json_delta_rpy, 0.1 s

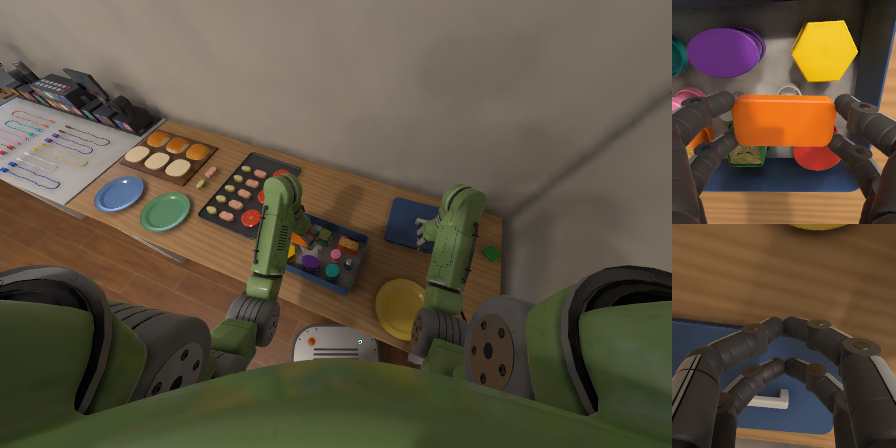R 409 -305 124, 0 0 -100, 15 99 0, 0, tips 18 -7 146, 18 6 146, -18 6 146, -18 -7 146. L 441 121 121, -3 -4 -100, 47 88 -5, 74, tips 18 45 146, 18 -45 147, -18 -46 147, -18 46 147. Base. Head 0 60. Camera 99 0 818, 49 0 -87, 0 -100 0

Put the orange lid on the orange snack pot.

{"left": {"position": {"x": 0.2, "y": -22.8, "z": 0.2}, "rotation": {"roll": -0.3, "pitch": 0.2, "yaw": 0.6}, "grip": 0.47}}
